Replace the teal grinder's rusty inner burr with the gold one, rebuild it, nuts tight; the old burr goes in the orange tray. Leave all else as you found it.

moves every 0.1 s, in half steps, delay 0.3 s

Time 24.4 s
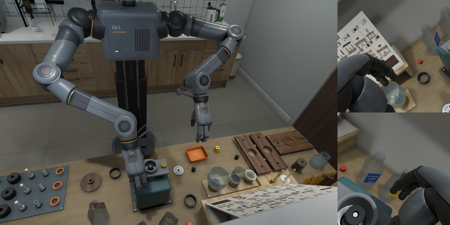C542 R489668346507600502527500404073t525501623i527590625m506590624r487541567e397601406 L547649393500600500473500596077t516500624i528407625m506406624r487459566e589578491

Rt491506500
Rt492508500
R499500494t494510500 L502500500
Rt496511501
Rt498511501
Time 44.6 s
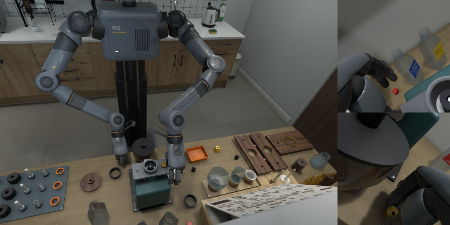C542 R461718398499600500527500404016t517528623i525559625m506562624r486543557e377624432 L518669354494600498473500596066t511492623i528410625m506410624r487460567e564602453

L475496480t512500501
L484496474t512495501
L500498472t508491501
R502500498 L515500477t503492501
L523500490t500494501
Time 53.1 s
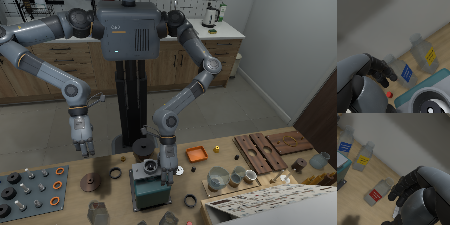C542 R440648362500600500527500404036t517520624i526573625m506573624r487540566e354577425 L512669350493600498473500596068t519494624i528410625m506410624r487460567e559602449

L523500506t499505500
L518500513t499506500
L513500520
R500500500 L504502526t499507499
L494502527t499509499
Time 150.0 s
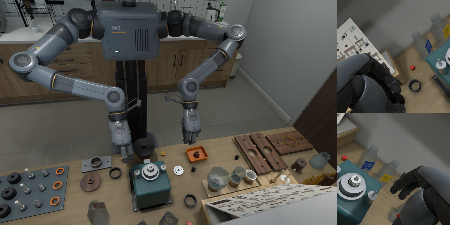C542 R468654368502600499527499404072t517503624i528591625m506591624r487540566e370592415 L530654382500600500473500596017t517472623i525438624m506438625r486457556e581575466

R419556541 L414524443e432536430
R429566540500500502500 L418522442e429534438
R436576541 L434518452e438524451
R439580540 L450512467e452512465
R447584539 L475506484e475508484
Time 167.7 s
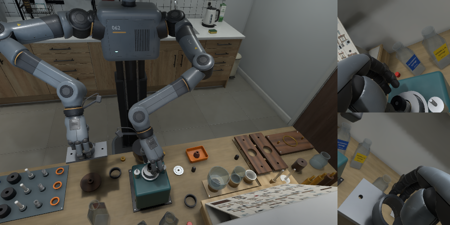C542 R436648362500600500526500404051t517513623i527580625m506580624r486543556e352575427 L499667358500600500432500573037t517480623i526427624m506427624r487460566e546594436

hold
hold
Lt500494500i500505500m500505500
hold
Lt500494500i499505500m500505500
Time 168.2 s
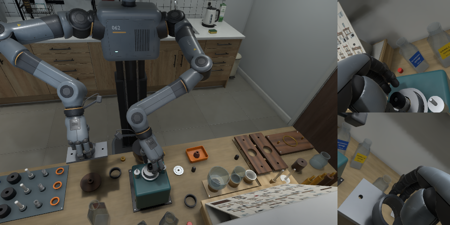C542 R437648362500600500526500404051t517513623i527580625m506580624r486543556e353575427 L499668359500600500429500570042t517482624i526424625m506424625r487459567e546594436

Lt500495500i499505500m500505500
Lt500496500i499505500m500505500
Lt500496500i499505500m500505500
Lt500496500i499506500m500505500
Lt500498500i499506500m500505500
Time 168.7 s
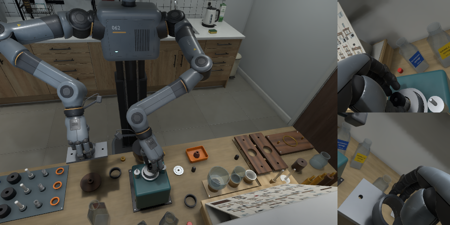C542 R437648362500600500526500404051t517513623i527580625m506580624r486543556e353575427 L499668359500600500429500570025t517474624i525432625m506432625r487459567e546594436

Lt500501500i499506500m500506500
Li500501500m500506500
Lt500493499i500504499m500502499
Lt501483495i499507497m500504497r500500497
Lt502478494i499510497m500506496
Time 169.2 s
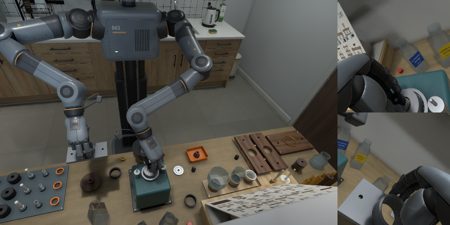C542 R437648361500600500527500404051t517513623i527580625m506580624r486543556e353575427 L499668359500600500429500570019t517474624i525438625m506439625r487459567e546594436

Lt502483495i499508497m500506497r500500497
Lr500500497
Lr500500497
Lr500500497
hold
Lt502485496r500500497
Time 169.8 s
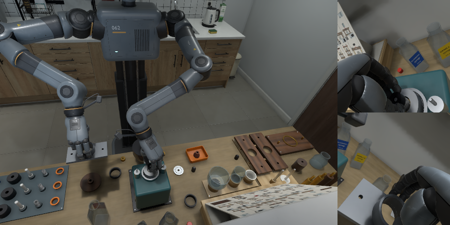C542 R437648362500600500526500404051t517513623i527580625m506580624r486543556e353575427 L499668359500600500429500570016t517471624i525438625m506438624r487459562e546594436

hold
hold
L502498500r500499498
hold
L502496502
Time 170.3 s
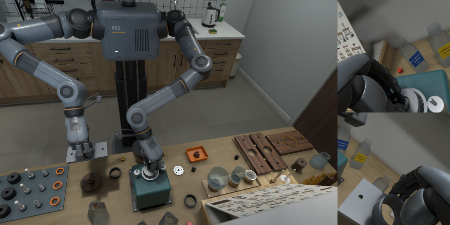C542 R437648362500600500526500404051t517513623i527580625m506580624r486543556e353575427 L499668359500600500429500570016t517471624i525438625m506438624r487458557e546594436

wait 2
L502498500500538500500t502481494i499510497m500507497r500499500e530480507
R500496502 L502498500500576500500t502479493i499511496m500508496
L502496502498592500500t502478493
L502498500498594500500t500478493i499512496m500507497e557464525
L502498498500596500500t498479493
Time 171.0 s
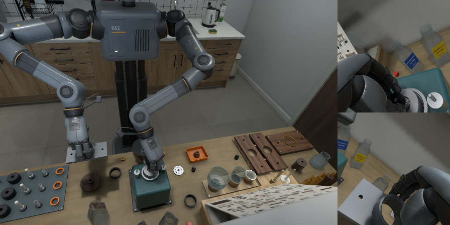C542 R437648362501600500527500404051t517513623i527580625m506580624r486543556e353575427 L499668359500600501450499587016t519471624i525437625m506439624r486458557e552591438

L500496498500590500500
L498496498498556500500
L496496499498522500500t497479493i499515496m500503499
hold
hold
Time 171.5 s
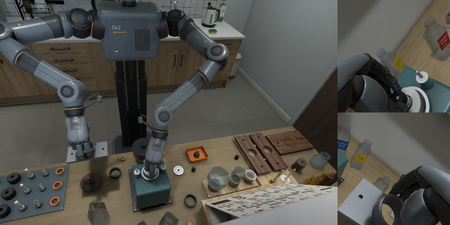C542 R437648362500600500527500404051t517513623i527580625m506580624r486543556e353575427 L500668359500600500522500597014t517470624i525436625m506443623r486457557e562583443

L494496501t501484495i499511496m500501499
Lt501495499i500504499
Lt501501500i500499500m500499500
Lt500501500i500499500m500499500
Lt500501500i500498500m500498500
Lt500501500i500497500m500497500
L498498502t501504499i501494499m500492500r500501501
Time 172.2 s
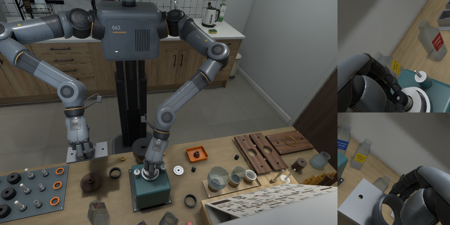C542 R437648361500600500527500404051t517513623i527580625m506580624r486543556e353575427 L500668359500600500524500597017t516472624i525435626m506442623r486457557e562583443

L500496502t501510499i501491499m500485500r500501505
L500486500t501509500i501493500m500485501r500501505
L500472502t501504500i500497500m500492501r500501505
L503454506m500499501r500501505e511462502
R506498501 L507444517r500501504
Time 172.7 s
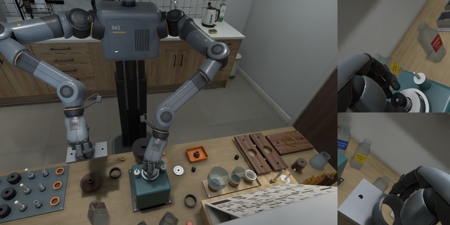C542 R437648362500600500526500404051t517513623i527580625m506580624r486543556e352575427 L499667359500600500525500597034t516479623i526427625m506430623r487459560e563582443

R530502499 L520458549t500499500r500500503
R560506497 L534484584
R590510496e558540444 L542504601502498502500r500500501
R609512495 L543512603502494502500
R612512492 L536530598502486500500
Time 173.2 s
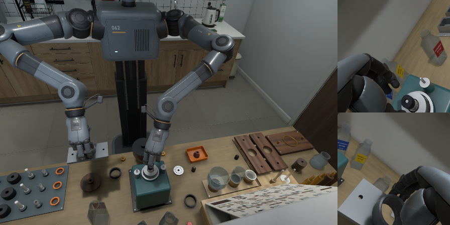C542 R441649361501600500526500404051t517513623i527580625m506580624r486543556e356579423 L501656366500600499525501597038t517481623i526426625m506426624r487460566e571574451

R608514493 L525546593502478500500e531530556
R606514493 L515560583500472500500e516542540
R607514495 L509570569500466500500e504556526
R611514495 L508578562502462500500e497564519
R607514495 L507580558502464500500e490566514
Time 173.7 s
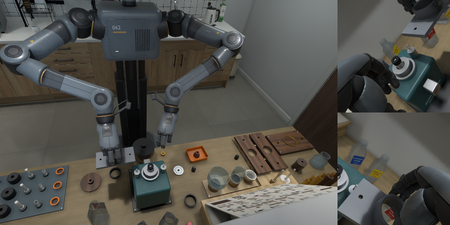C542 R470653360500600500527500404051t517513623i527580625m506580624r486543556e379591409 L510663392499600500512500599038t517481623i526426625m506426624r487460567e581580467

R588510496 L506588552500468500500e484570513
R562508496 L503594544500472500500e479570509
R530502499 L501600530500480500500e472566504
L498598514e470560501
L497582507500498498500e474548500
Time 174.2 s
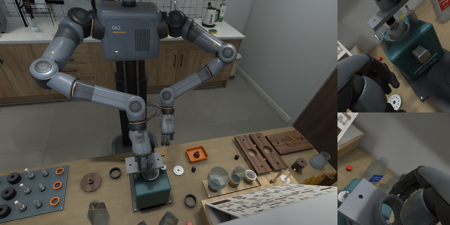C542 R496657358500600500526500404051t517513623i527580625m506580625r486543556e403597403 L512686408499600500480500598038t517481623i526426625m506426624r487460567e578598471

L498560502e480534499
R500498500 L500532500
L502510500
hold
hold
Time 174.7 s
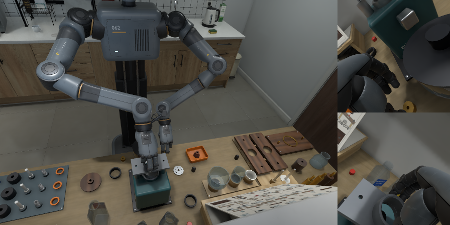C542 R499658358500600500526500404051t517513623i527580625m506580625r486543556e404597404 L512707411500600500473500596038t517481623i526426625m506426624r487460567e572610471

hold
hold
R502504500500502502500 L500522502t500499500i500501500m500501500
R504512501498504502500 L500544502t500493499i500504499m500503499r500500499
R504516501 L500548502t500498500i500502500m500501500r500501500
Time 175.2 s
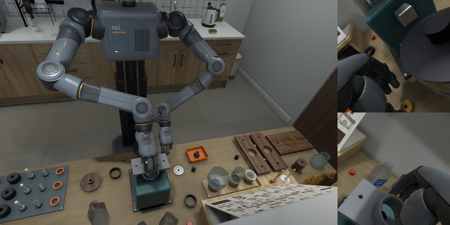C542 R499658358500600500527500404051t517513623i527580625m506580625r486543556e404597404 L512708411500600500473500596038t517481623i526426625m506426624r487460567e572610471

R502518502 L500540500t500501500i500499500r500500501e484518499
R500522500 L500524502t500503501m500499501r500500501e489510498
R498528500 Li500499500e498502498
R498528502
R500522502
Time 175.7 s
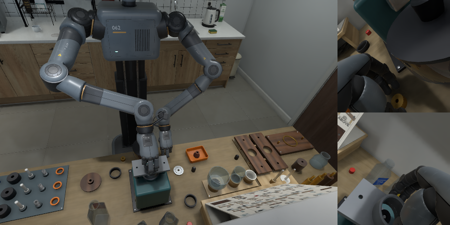C542 R499662358499600499525500403051t516513623i527580625m506580624r486543556e406599404 L512718411500600500473500596034t517478623i526427625m506428624r487460567e568615471

hold
R500500500
hold
hold
hold
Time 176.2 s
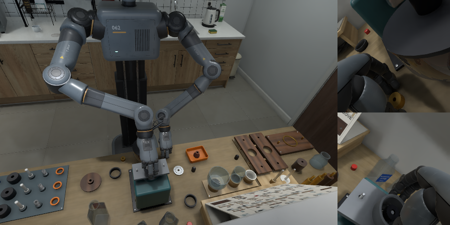C542 R499667358499600499525500403051t516513623i527580625m506580625r486543556e406601405 L513718411500600500473500596036t517480624i526427625m506427625r487460567e568615471

hold
L498500500
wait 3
Rt501511499i500495499m500495499 L500500500t500494500i500505500m500506500
Rt501500500i500499500m500499500
Rt500499500i500501500m500501500 Lt500494500i500505500m500506500
Rt500499500i500502500m500502500 Lt500495500i500505500m500506500
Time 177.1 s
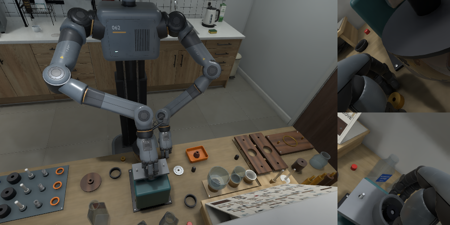C542 R499667358499600499525500403051t516513623i527580625m506580625r486543556e406601405 L512718411500600500473500596034t517479624i526428625m506428625r487460567e568615471

Rt500499500i500502500m500502500 Lt500496500i500505500m500506500
Rt500498500i500503500m500503500 Lt500496500i500505500m500506500
Rt500492500i501508500m500508500r500498504 Lt500501500i500505500m500500499
R500498500t500492500i501508500m500508500r500497506 Li500505500
R500486500r500497507 Lt500497499i500501500m500503499
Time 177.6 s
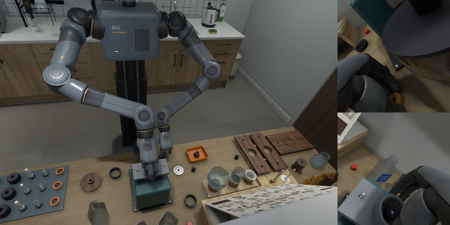C542 R499667358499600499525500403057t517510624i527583625m506583625r486543556e406601405 L512718411500600500473500596019t517472624i525436625m506437626r487460567e568615471

R500470500t500498500r500499506 Lt501490498i500501499m500506499r500500498
R496452503r500500504e488474490 Lt501486497i500502499m500507499r500500497
R487444510 Lt501488497i500503499m500506498r500500497
R461460535r500500501 Li500504499r500500497
R434480557r500500501 Lr500500497
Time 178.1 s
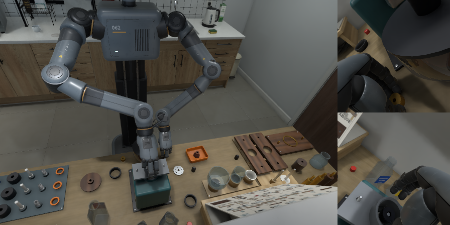C542 R499661358500600499525499403072t516502624i528590625m506591625r487540565e405599404 L512718411500600500473500596017t517471624i525438625m506438625r487460565e568615471

R420496567e414494520 Lr500500497
R416508572e415494526
R422524573e422500531 Lr500500497
R428538572
R438556567502498500500
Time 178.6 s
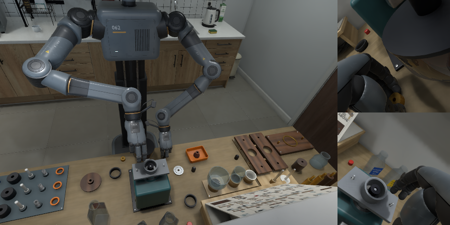C542 R482656372500600499525499403072t516502624i528591625m506591625r487540566e386596407 L512718411500600500473500596017t517471624i525438625m506438625r487460561e568615471

R445570563 Lt500490498r500499498
R453580558502498500500
R462586553e477530532
R469594545e486532528 Lm500507497r500499499
R475598536500498500500e494538529
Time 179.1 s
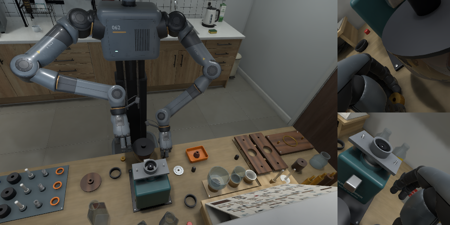C542 R466672390500600499526499403072t516502624i528591625m506591625r487540567e371601418 L512718411500600500473500596017t517471624i525438625m506438625r487459558e568615471

R483600523e506542525
R492600513e517544520
R497584507e520538513
R498562502
R500532500
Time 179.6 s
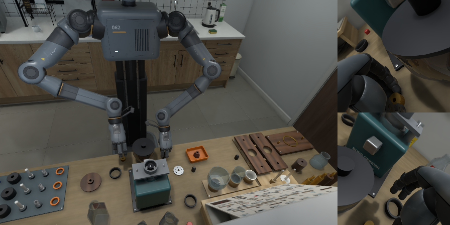C542 R460698398500600500527500404072t516502624i528591625m506591625r487540567e371612425 L512718411500600500473500596017t517471624i525438625m506438625r487458557e568615471

hold
hold
hold
hold
R500522498502500500500t500503500i500497500m500497500
R498544498t500508500i499492500m500492500
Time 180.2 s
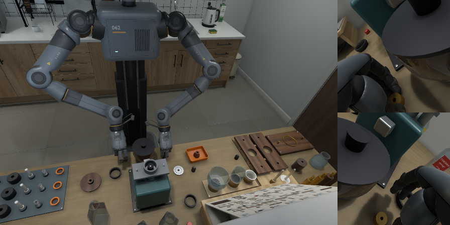C542 R460707398500600500527500404072t516502624i528591625m506591625r487540567e373616426 L512718411500600500473500596017t517471624i525438625m506438625r487458557e568615471

R498550500t500512500i499488500m500488500
R500542500t500512500i499488500m500488500 L500496500
R500526502t500511500i499490500m500490500 L500474500
Rt500503500i500495500m500495500 L500446500
Rt500502500i500497500m500497500 L500420500e531458501
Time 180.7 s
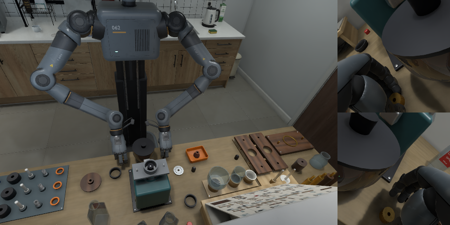C542 R459717398500600501527501404050t516513624i526579625m506579625r487540567e376620428 L512718411500600500473500596017t517471624i525438625m506438625r487458557e568615471

Rt500503500 L500404498e534446499
Rt501503500i500497500m500498500 L499396492t501487497i500504499m500508497r500499500e532444497
Rt500501500i500499500m500499500 L498398486500500500500t501486496i500505498e526448496
Rt500501500 L498404472m500509496e519450489
Ri500501500 L496406460t501486496e511450480
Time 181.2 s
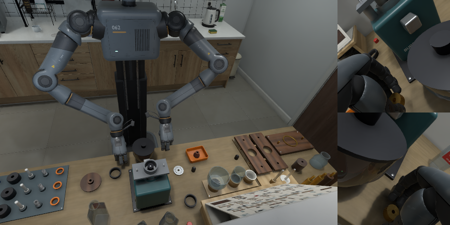C542 R459718398500600500527500404037t517520624i526573625m506573625r487540567e377621429 L512696411500600500473500596017t517471624i525438625m506438625r487458557e576604471

L494412448e504454473
L494418438e499458470
L495426430e493464467
L496436422e488468463
L498450413e481472458
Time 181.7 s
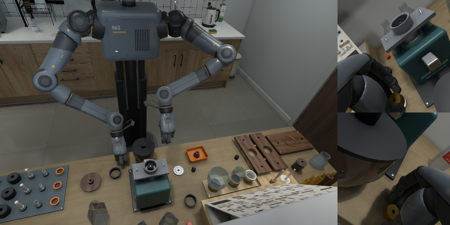C542 R459718398500600500527500404036t517520624i526573625m506573625r487540567e377621429 L511672399500600500473500596016t517471624i525438624m506438625r486457557e578591466

L503468404e475484457
L507486402e469494456
L509502405e465502457
L510506421
L507504444
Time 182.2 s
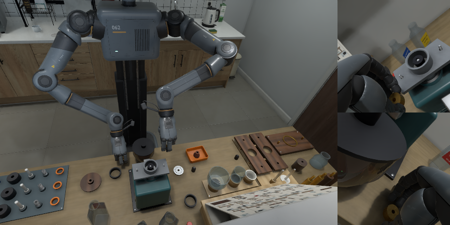C542 R459718398500600500527500404036t517520624i526573625m506573625r487540567e377621429 L512661375500600500473500596016t517471624i525438624m506438625r486457557e573585455

L504502473
hold
L502500502
hold
hold
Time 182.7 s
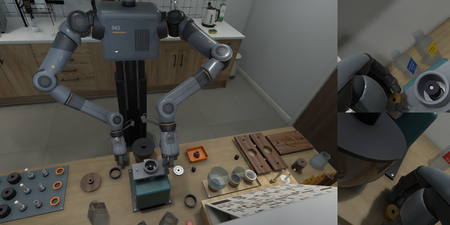C542 R459718398500600501527500404036t517520624i526573625m506573625r487540567e377621429 L513662362500600500473500596016t517471624i525438624m506438625r486457557e567586449

hold
L496510503
L490518504
L490518504
L494516503
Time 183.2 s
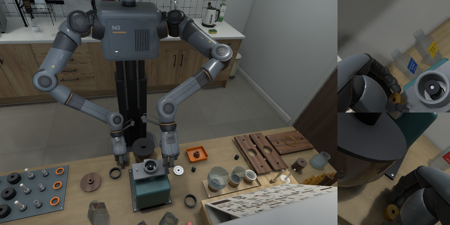C542 R459718398500600500527500404036t517520624i526573625m506573625r487540567e377621429 L513662362500600500473500596016t517471624i525438624m506438625r486457557e567587449

L496516503
L498512500
L500506500
hold
hold
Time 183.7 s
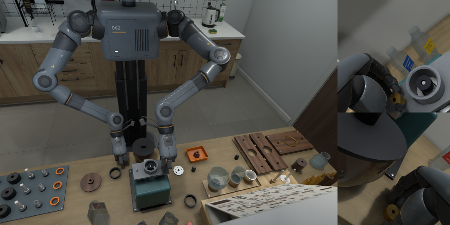C542 R459718398500600500527500404036t517520624i526573625m506573625r487540567e377621429 L512667363500600500473500596016t517471624i525438624m506438625r486457557e566590449

hold
L500504500
L500510500
hold
hold
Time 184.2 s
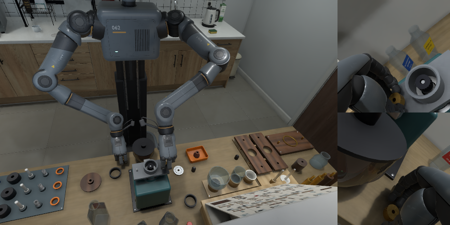C542 R459718398500600500527500404036t517520624i526573625m506573625r487540567e377621429 L512668363500600500473500596016t517471624i525438624m506438625r486457557e566590449

hold
Rt500503500i500497500m500497500 L500500498500500502500t501490497i500503499m500507497
R500498500t500505500i499495500m500495500 L500500498499500504500t500496499i500501500m500502499
Rt500505500i499495500m500495500 L502500498t500501500i500499500m500499500
Rt500505500i499494500m500495500 L501500496500500502500i500498500m500498500
Rt500505500i499494500m500495500 L503502491501500504500t500501500i500498500m500498500
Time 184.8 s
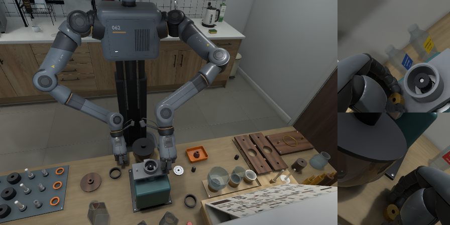C542 R459718398500600500527500404033t517522624i526571625m506571625r487540567e377621429 L512669363499600500473500596017t517472624i525438624m506438624r486457557e566591449

Rt500504500i499494500m500495500 L504502489t500501500i500497500m500497500
Rt500505500i499494500m500495500 L508502485498498502500t500503499i501494500m500493500r500501501
Rt500502499i500498499m500499499 L509502480498498502500t501507499i501489500m500489500r500501505e495498495
Rt501508498i500497499m500497499r500500499 L511502478498500502500t501511499i501484501m500485500r500503506e497494496
Rt501513496i500495498m500495497r500500497 L510502476499500504500t501514499i502482501m500483500r500502507
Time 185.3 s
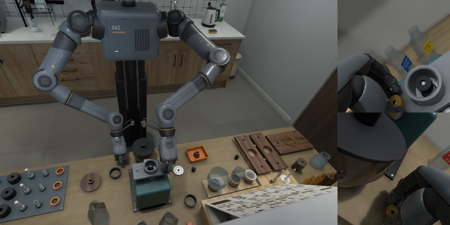C542 R459717398500600500527500404020t517528624i525563625m506564625r487540567e377621429 L512669361496600500473499596027t516478624i525435624m506435625r486457557e566591449

Rt501514496i500494498m500494497 L511502478t500514498i501485500m500485500r500501505
Ri499493498m500493497r500500497 L511502482498500502500t500509499
Rr500500497 L516500487r500500502
Rr500500497 L521500493t499500500r500500501
Rt501509498i500496499m500495499r500500497 L524500488t497496500
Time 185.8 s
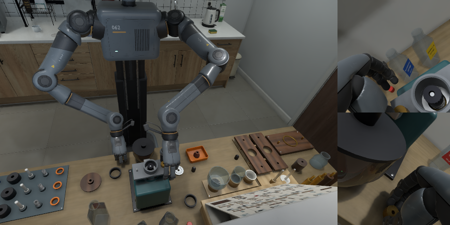C542 R459717398500600500527500404017t517530623i525562625m506564624r487540564e377621429 L514669356493600499473499596072t518501622i527412625m506412625r487460565e565591448

Rr500500497 L523500480t497493501
L512500474t497491501
Rm500494498r500501498 L499498470t500490501
L486498474t503491501
L477498483t504493501
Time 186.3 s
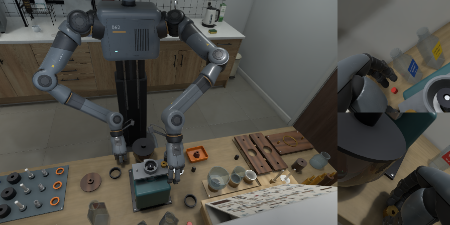C542 R459717399500600500527500404017t517529623i525562625m506564625r487540559e377621429 L519669353493600498473500596078t514504622i527410625m506410625r487460566e565591448

R496500501m500495498r500501499 L471500494
L470500503t505499500
L478500512t503502500e495496493
R502500500 L485502519t502504500e504496501
L494500523t501506500
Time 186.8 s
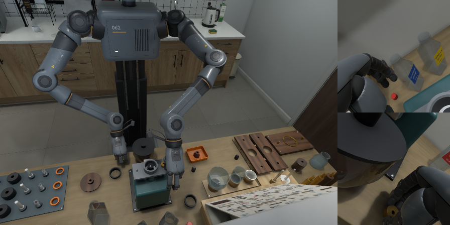C542 R459717398500600500527500404017t517529623i525562625m506563625r487542557e377621429 L515669348493600498473500596064t516491624i527410625m506410625r487460566e560592445

L500502528t500508500
L510502527t497510500
L520502521t495511499
L530502509t493510499
L536502498t491506499
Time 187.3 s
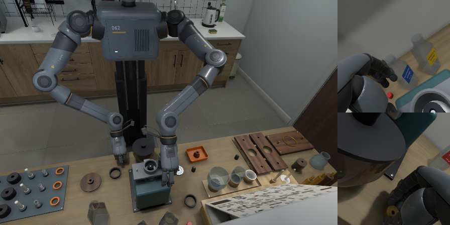C542 R459717398500600501527500404017t517529623i525562625m506563625r487542557e377621429 L512669353493600498473500596064t522491624i527410625m506410625r487460566e563591446

L533502489t491500500
L525502482t491494500
L512500476t495490500
L498498476t499490501
L487498482t502492501
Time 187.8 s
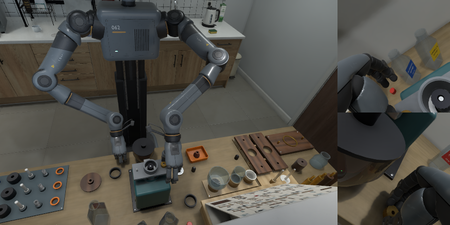C542 R459717399500600500527500404017t517529623i525562625m506563625r487542557e377621429 L518669354493600498472500596080t515507622i527410625m506410625r487460566e565591448

R496500501 L480500487t504494501
Re501496496 L475500494t506497501
L474500500t507500500
L475500508t507503500
L480502517t506506500
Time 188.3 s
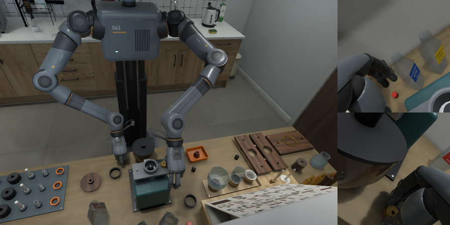C542 R460717398500600500527500404017t517529623i525562625m506563625r487542557e377620428 L517669349493600498473500596066t510493623i527410625m506410625r487460566e561591445

L490502524t504509500e509496507
L504502526t502510500
R502500502 L514502522t499511500
L519504519t496511499
L520504513t494509499
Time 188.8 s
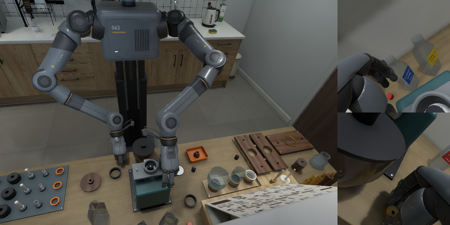C542 R459717398500600500527500404017t517529623i525562625m506563625r487542557e377620428 L512669351493600498473500596063t521490624i527410625m506410625r487460566e562591445

Lt492506499
Lt491502500
Lt491498500
R502500500 Lt492495500
L504502499t494492500
